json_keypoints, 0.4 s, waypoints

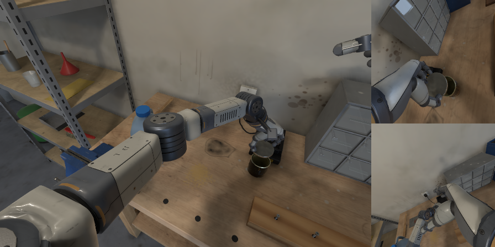R 463 -59 521, 37 78 -50, 86 -49 -14, 96, tips 15 -12 123, 21 106 124, 4 106 125, -13 107 122, -28 104 102. L 612 -11 123, 0 0 -100, -67 74 0, 41, tips 15 -8 119, 15 -84 118, 6 -44 68, -10 -42 60, -21 -40 55. Camera 114 39 611, 66 35 -67, 47 -89 0
{"right": {"points": [419.1, -153.1, 581.1, 413.1, -30.7, 528.7, 512.8, -87.7, 512.5], "thumb": [14.9, -12.0, 123.1], "index": [21.1, 105.6, 124.2], "middle": [3.9, 106.3, 125.3], "ring": [-12.6, 106.7, 121.6], "little": [-28.2, 104.3, 102.2]}, "left": {"points": [613.0, -10.5, 243.0, 592.0, 11.8, 123.0, 632.9, -33.3, 123.0], "thumb": [15.0, -8.2, 119.1], "index": [14.9, -84.5, 117.7], "middle": [6.0, -43.6, 67.9], "ring": [-9.6, -41.6, 60.2], "little": [-21.4, -40.0, 54.5]}}

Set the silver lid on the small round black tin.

{"right": {"points": [419.0, -152.9, 581.1, 412.9, -30.5, 528.7, 512.7, -87.4, 512.5]}, "left": {"points": [613.2, -14.6, 238.7, 597.9, 2.0, 118.7, 628.0, -32.2, 118.8], "thumb": [14.9, -12.5, 119.6], "index": [15.1, -80.9, 117.4], "middle": [5.9, -43.6, 68.6], "ring": [-9.6, -41.7, 60.0], "little": [-21.2, -40.0, 54.5]}}
